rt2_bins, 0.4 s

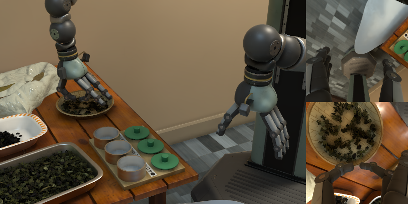R 389 -541 58, -4 13 -99, -17 98 13, 11, tips 0 -16 129, 23 102 130, 0 13 131, -23 102 130. L 474 58 163, 0 0 -100, 0 -100 0, 126, tips 0 76 145, 23 -74 147, 0 -74 147, -23 -74 147. Base. Camera 1357 344 724, -75 -47 -46, -53 85 0

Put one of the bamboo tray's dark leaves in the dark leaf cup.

0 128 128 127 130 129 124 230 128 128 128 128 128 128 128 128 128 128 128 128 128 128 128 128 128 128 0 128 128 128 128 128 128 128 128 128 128 128 128 128 128 128
